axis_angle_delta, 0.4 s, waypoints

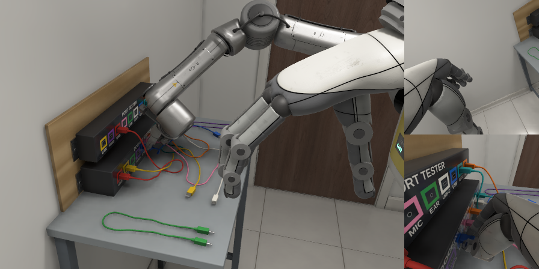R 759 -246 52, 55 -13 -83, -19 -98 3, 2, tips 16 37 134, 17 62 136, 7 48 68, -11 47 60. L 461 404 397, 0 0 -100, -100 0 0, 104, tips 9 10 133, 25 -112 135, 6 -113 135, -11 -113 131. Base. Camera 535 696 585, 6 -89 -46, -100 -9 4

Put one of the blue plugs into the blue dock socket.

right position: -0.4 0.1 -0.1; rotation: -0.66 -0.11 0.74 0.1; gripper: 0.0; thumb: 0.4 3.9 -2.0; index: 0.9 -4.2 -2.5; middle: 0.0 0.0 0.0; ring: 0.0 0.0 0.0
left position: 0.3 -0.1 -0.1; rotation: 0.57 0.82 -0.06 0.1
base: 0.0 0.0 0.0
